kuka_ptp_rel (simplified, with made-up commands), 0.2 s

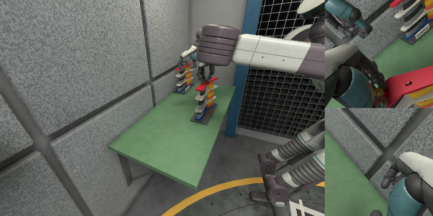R joints 104 65 -64 115 69 -77 38, 713 -297 1124, -1 0 -100, 99 17 -1, 31, tips 24 22 136, 24 94 138, 9 54 93. L joints 129 14 -97 117 61 -74 84, 570 -215 1070, 1 0 -100, -90 44 -1, 13, tips 23 -39 153, 34 -71 154, 8 -73 154. Torso joints 453. Base. Camera 545 825 1422, 29 -82 -49, -95 -29 -8

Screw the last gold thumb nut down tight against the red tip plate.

L: PTP_REL {A1 -0.16, A2 0.33, A3 0.08, A4 0.04, A5 0.17, A6 1.36, A7 -2.46}
L: GRIP(0.4)
